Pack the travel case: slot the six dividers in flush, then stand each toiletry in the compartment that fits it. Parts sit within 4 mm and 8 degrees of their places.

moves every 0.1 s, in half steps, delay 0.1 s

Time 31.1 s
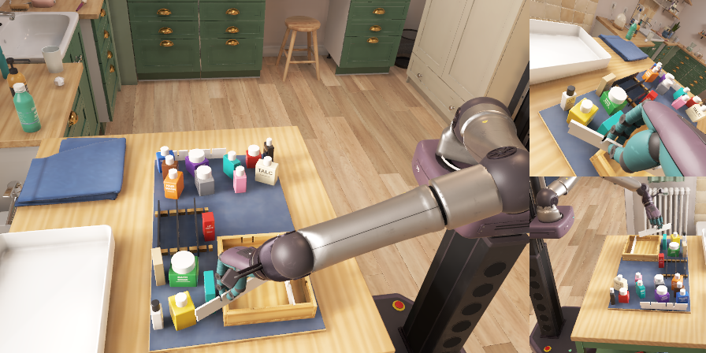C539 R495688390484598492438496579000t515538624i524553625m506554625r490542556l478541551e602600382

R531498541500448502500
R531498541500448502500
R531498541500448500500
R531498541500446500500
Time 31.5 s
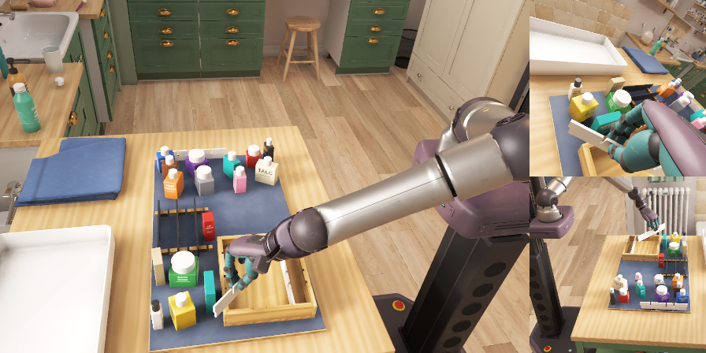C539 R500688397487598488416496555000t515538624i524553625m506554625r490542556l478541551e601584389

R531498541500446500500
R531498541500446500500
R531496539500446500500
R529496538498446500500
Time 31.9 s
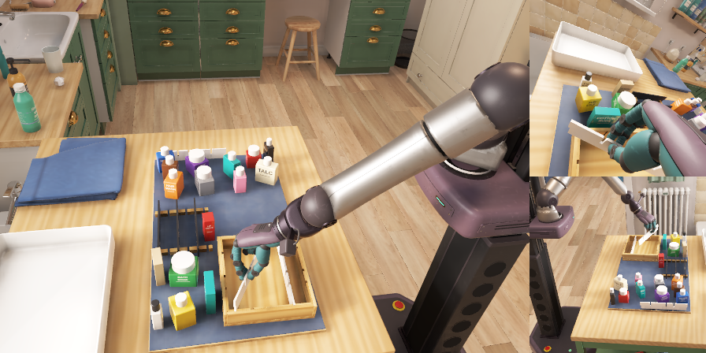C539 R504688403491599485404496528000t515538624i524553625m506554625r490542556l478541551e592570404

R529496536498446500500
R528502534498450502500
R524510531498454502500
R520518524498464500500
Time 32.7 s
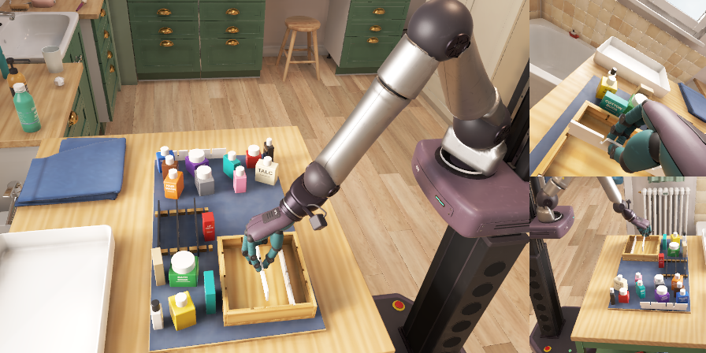C539 R511692411498598482401496486000t515538624i524553625m506554625r490542556l478541551e576563429

R502500502
hold
hold
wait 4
R502502502502502500500
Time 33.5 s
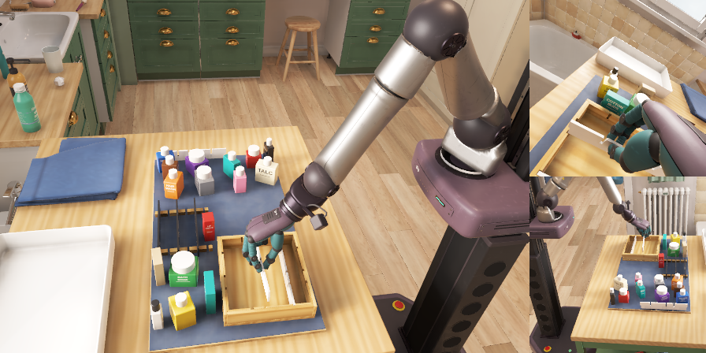C539 R511692411498598482401496486000t515538624i524553625m506554625r490542556l478541551e575563429

R502504500507504505500
R502506498511506508500
R503508496514508511500
R502508498513508509500
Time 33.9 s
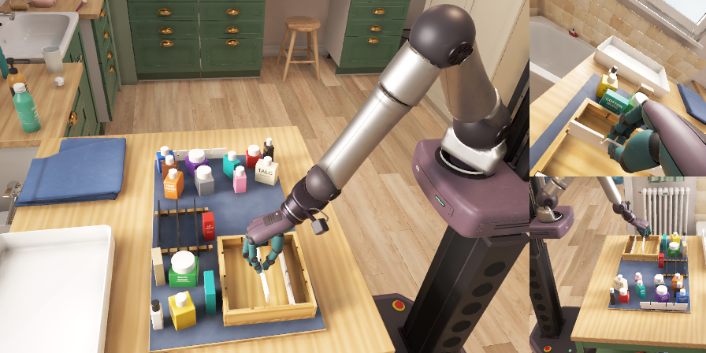C539 R511693411495599486401493488000t515538624i524553625m506554625r490542556l478541551e578565422

R502510500
R500512502
R500512502
R502514502
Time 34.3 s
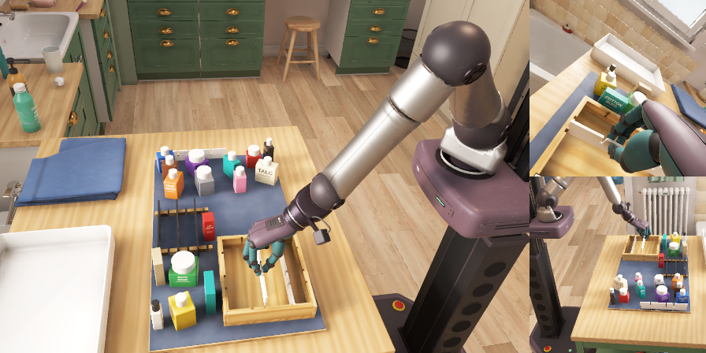C539 R511695411492599490401491490000t515538624i524553625m506554625r490542556l478541551e581567416

R502514502
R502514502
R502512502
R502512502
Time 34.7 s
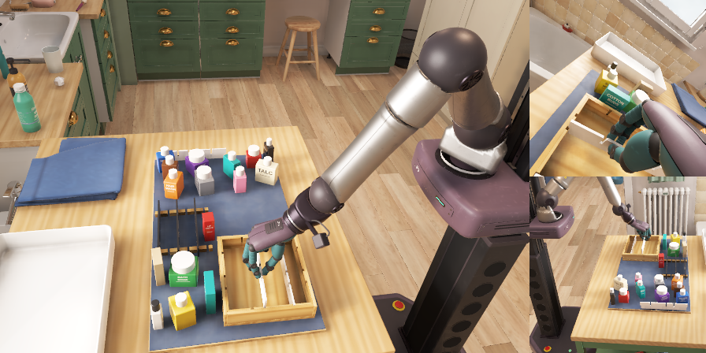C539 R511698411492599490401491490000t515538624i524553625m506554625r490542556l478541551e579570414

R502508502
R502506502
R502504502
R502504500
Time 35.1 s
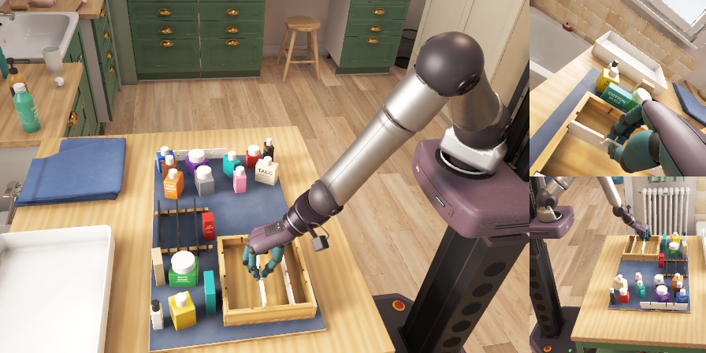C539 R511699411492599490401491490000t515538624i524553625m506554625r490542556l478541551e579571414

R502504500
R502504500
R502504500498500502500
R502502502496500501500
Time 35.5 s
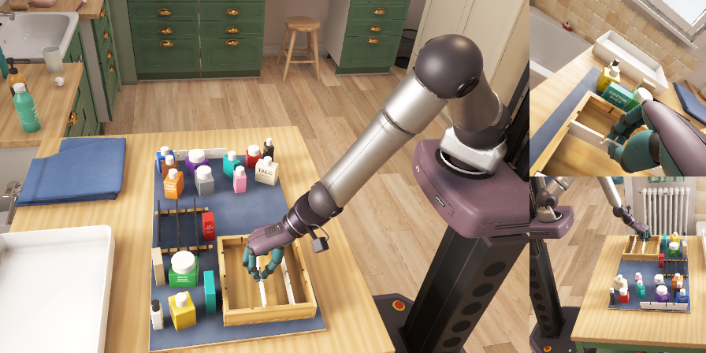C539 R511700411492599490401491490000t515538624i524553625m506554625r490542556l478541551e578572413

hold
R501500504494500499500
R501500504494500499500
R501500504494500499500
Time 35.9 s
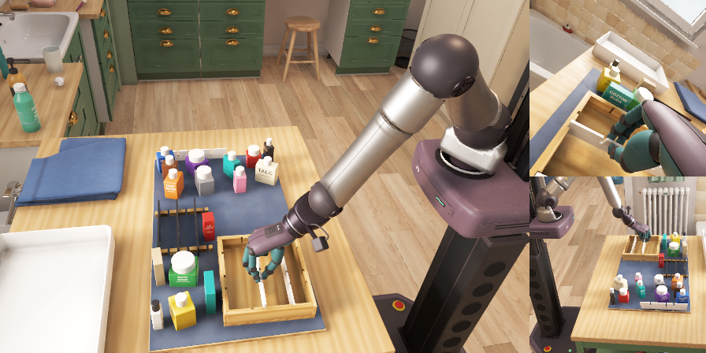C539 R511700411492599488401491490000t515539624i524553625m506554625r490542556l478541551e577572414

hold
hold
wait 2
R502502502
R501506504502500500500t501508498i498494498m500495497r500501500e503512484
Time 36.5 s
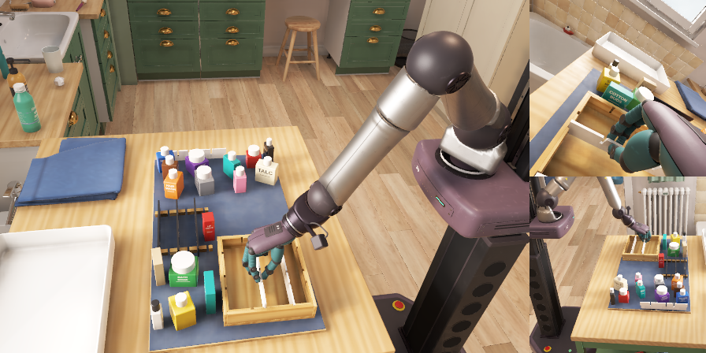C539 R511700411492599486401491490000t515539624i524553625m506554625r490542556l478541551e576572416

R501510504e504516480
R502512502e502516480
R502514502502502500500e496516487
R501514504e494514491
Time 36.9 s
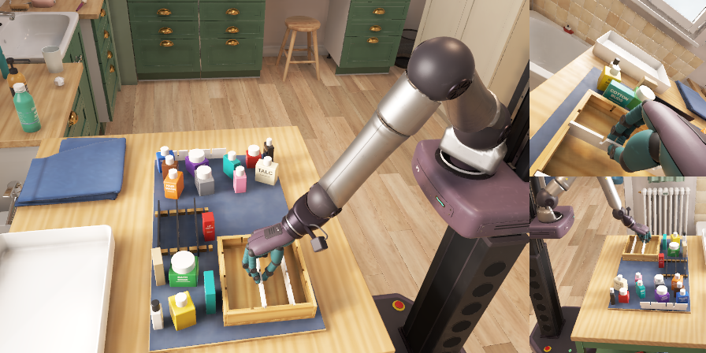C539 R511702411492599487401491490000t515538624i523552625m506553625r490543556l478541551e576574414

R501512504
R503508505
R502504502t501509497m500496498
Rt501504499i499497499m500498499
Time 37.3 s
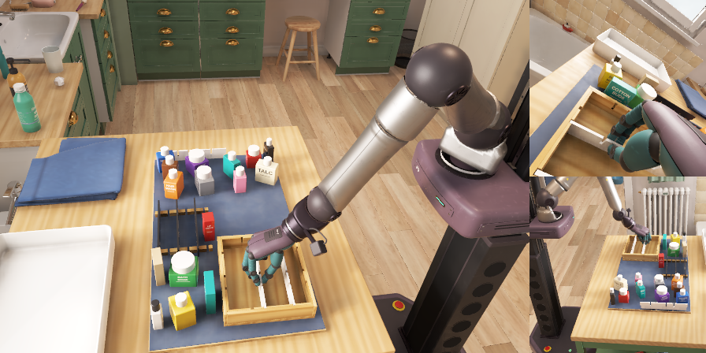C539 R511704411492599487401491491000t515538624i523552625m506553625r490543556l478541551e575575413

R502498502t500499500i500501500m499500500
Rt500497500i500502500m500502500
Rt500496500i500504500m500504500
hold
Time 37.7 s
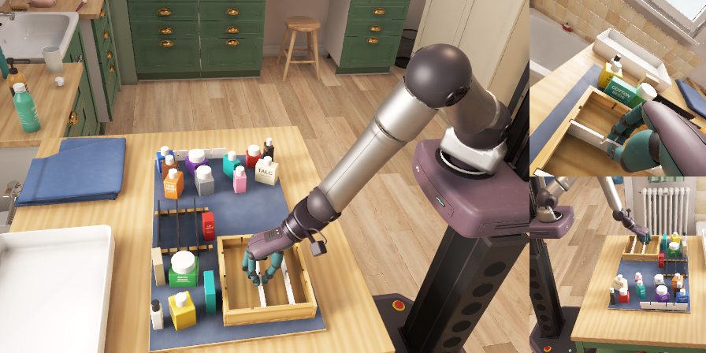C539 R511704411492599488401491491003t515536624i523554625m506555625r490543556l478541551e575575413

Rt500499500i500505500m500503500r500499501l500499501
Rm500502500r500499504l501498503
Rl501498505
Rm500501500r500499507
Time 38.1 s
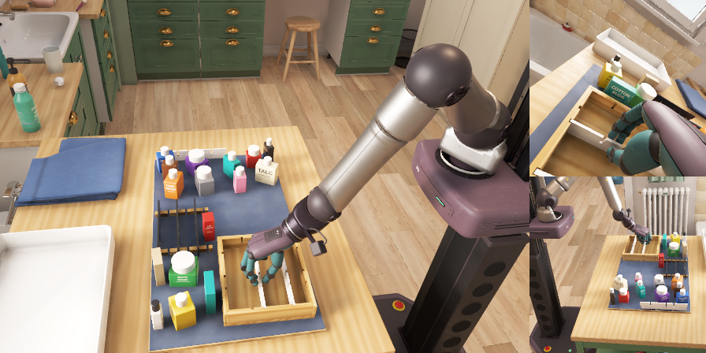C539 R511704411492599488401491491009t515534624i523559625m506559625r490542558l478540553e575575413

R502492502
R502484502r500499505l500500502
R501464504r500500502
R500442510500502500500r500500502l500500502
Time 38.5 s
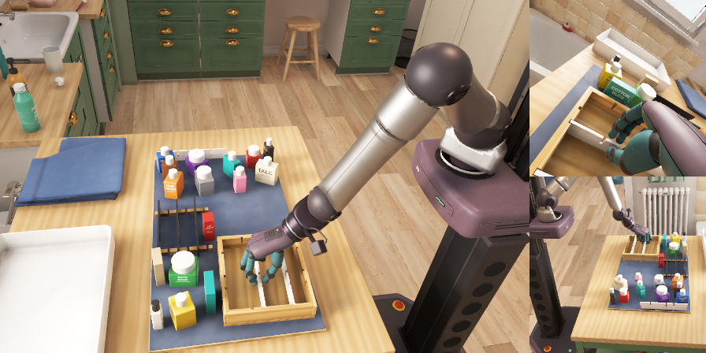C539 R511703411492599487401491491010t515534624i523559625m506559625r490540565l479539557e576573414

R493428525500508500500
R485426546500514498500i500499500l500500502
R475438575501524496500
R465458603503534496500
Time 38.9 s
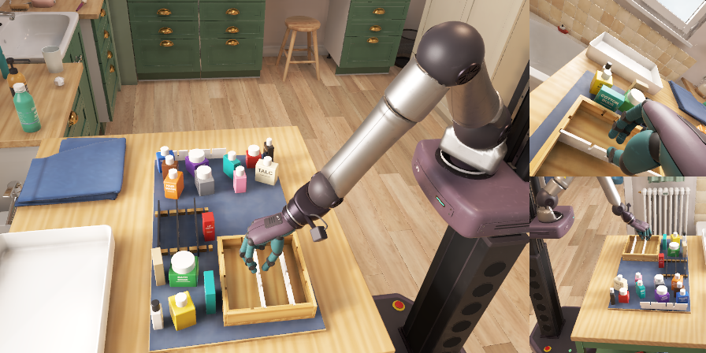C539 R509693415492599488400491496009t515534624i523559625m506559625r490541566l478539559e580565420

R457476622503540495500
R453488631503544495500
R450494637503546495500
R452498637503546495500
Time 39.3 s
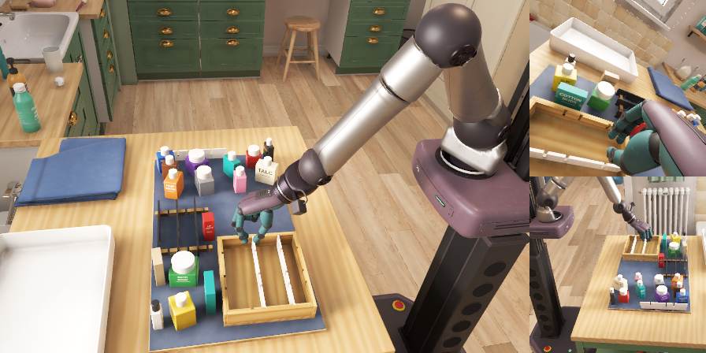C539 R502689434493599491402494517009t515534624i523558625m506559625r490541566l478539559e577564426

R452498637501546494500
R452498639501546494500
R452498639501546494500
R452500639501548494500
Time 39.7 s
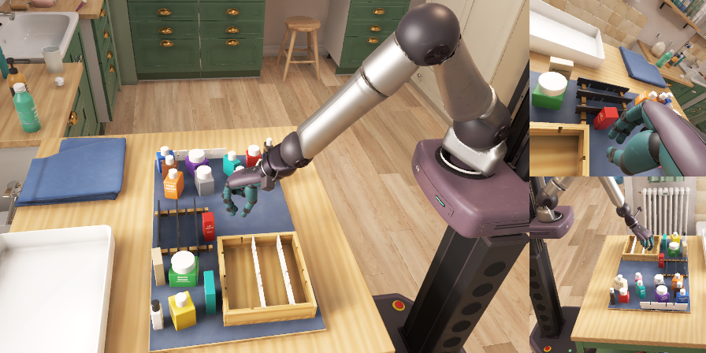C539 R494689455494600494409497541009t515534624i523558625m506559625r490541566l478539559e570567432

R450498639501548494500
R450498639499546494500
R450498639499546494500
R452498639499546494500e449546549
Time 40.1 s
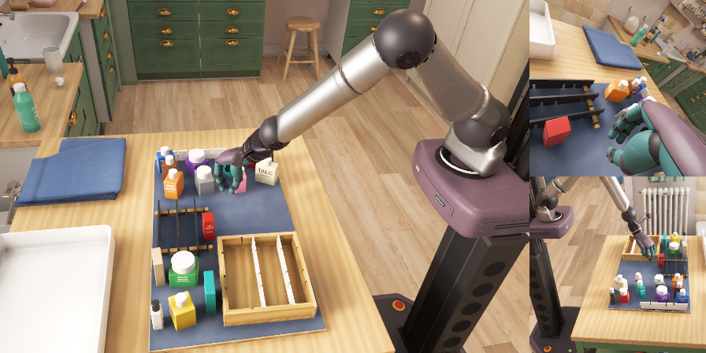C539 R486689477496600495422500563009t515534624i523558625m506559625r490541566l478539559e563572438

R452498639499546494500e449552551
R452498639499546494500e448558557
R452498639499546494500e449566561
R452498637499546494500
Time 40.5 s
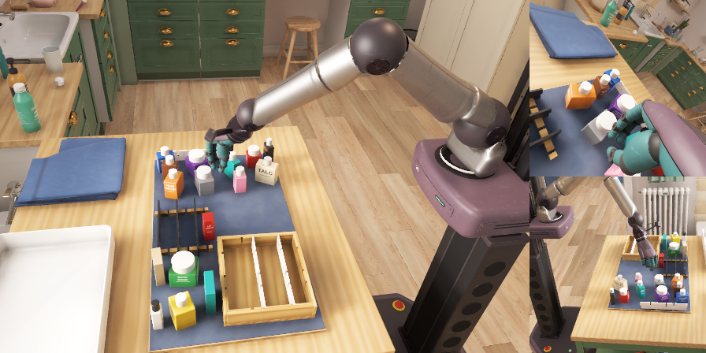C539 R478689499499600495441504580009t515534624i523558625m506559625r490541566l478539559e555581447

R452498639497546495500
R452498637497546495500
R455498632497544495500
R460498620497540495500
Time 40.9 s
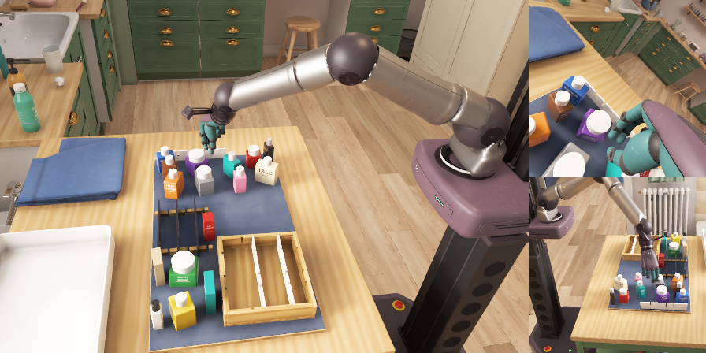C539 R470689521501600493463507593009t515534624i523558625m506559625r490541566l478539559e547594460

R466500597498534498500
R478500571498524498500
R487498542500514500500
R496498522500508500500
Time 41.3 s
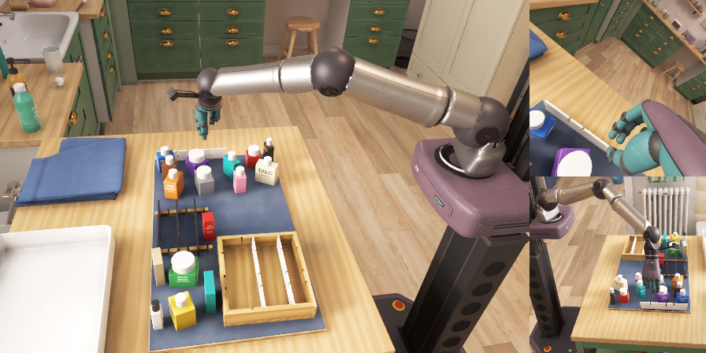C539 R465689535502600492479509597009t515534624i523558625m506559625r490541566l478539559e545604470

hold
hold
R502498500
hold
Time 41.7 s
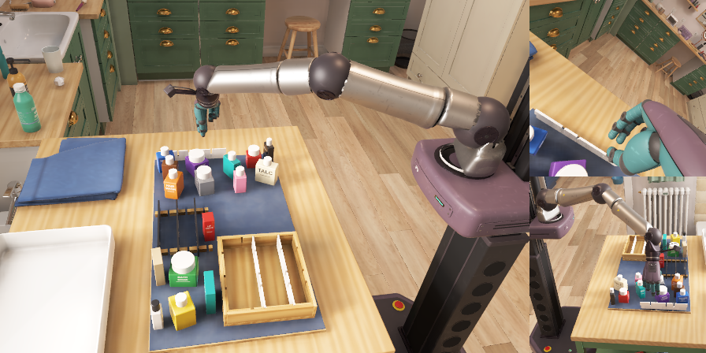C539 R464689538502600492483509598009t515534624i523558625m506559625r490541566l478539559e544607473

hold
R502514498
R503540496
R503564495
R501574496
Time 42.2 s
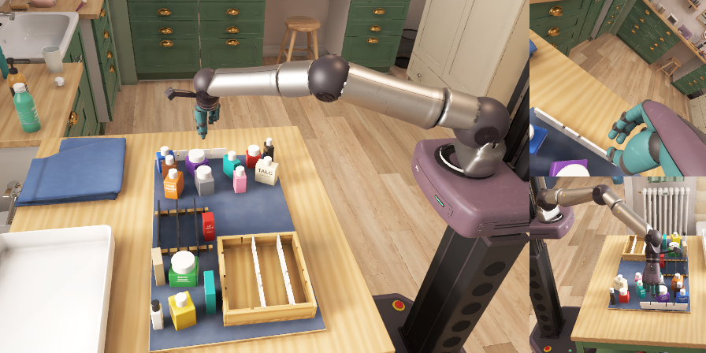C539 R464693537502600492483509598009t515534624i523558625m506559625r490541566l478539559e544610473

R503570496
R502558498
R502540498
R502526500t500501500i500499500m500499500
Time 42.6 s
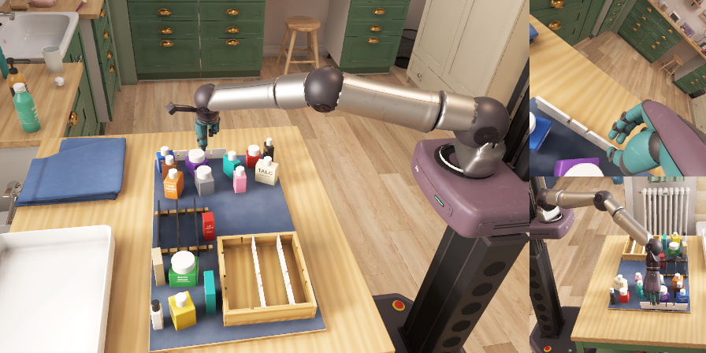C539 R464704537502600492483509598009t515534624i523558625m506559625r490541566l478539559e543617474

R502514500t500504500i500495500m500495500
R502508500
Rt500504500i500495500m500495500
Rt500504500i500495500m500495500
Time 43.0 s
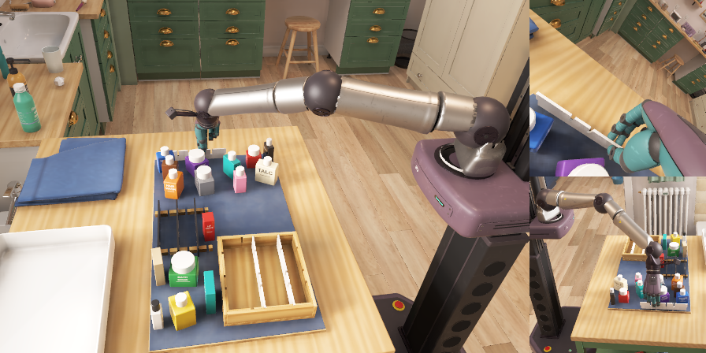C539 R464706537502600492483509598002t515537624i523554626m506555625r490541566l478539559e543618474

Rt501502499i500498499m500499499
Rt501507497i499497498m500498498r500500498l501500499
Rt501512495i499496497m499497497r500500497l501500497
Ri499495498
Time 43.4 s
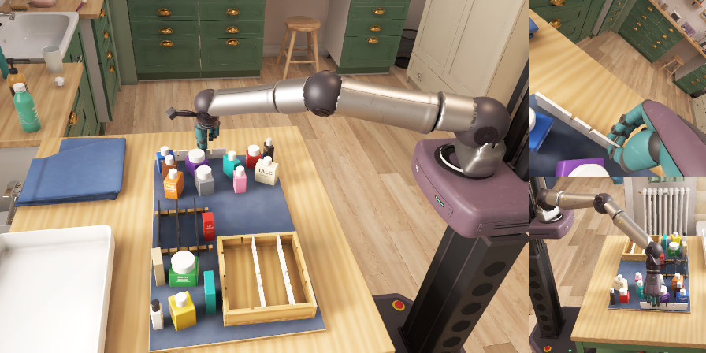C539 R464706537502600492483509598000t515538624i524554625m506554625r490541565l479539558e543618474

Rt501510497r500500497
Rm500496498r500500497l501501498
R502498498l501501498
R505496497r500500497l500501498
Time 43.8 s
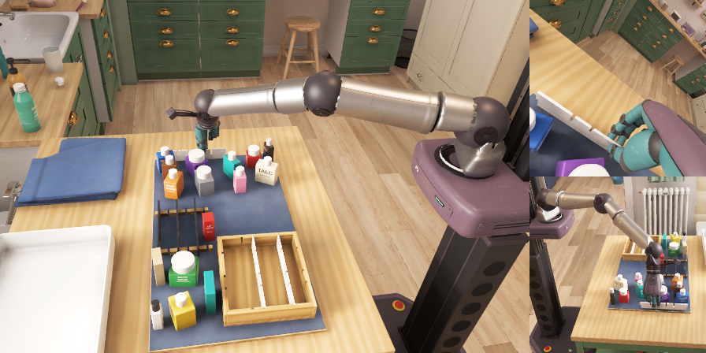C539 R464706537502600492483509598000t515539624i524554626m506554624r490540562l479540555e543618474

hold
Ri498494497r500500497l500500498
R503498496
Rr500501497l500501498
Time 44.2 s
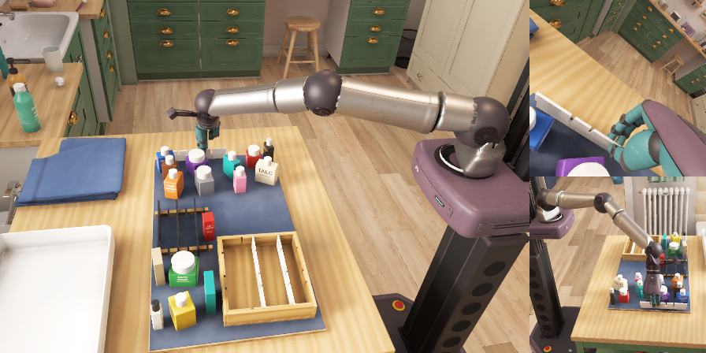C539 R464706537502600492483509598000t515539624i524554625m506554624r490540559l479540553e543618474

hold
hold
R502488498
R502476498i499494498r499501499l500501499
R502450500
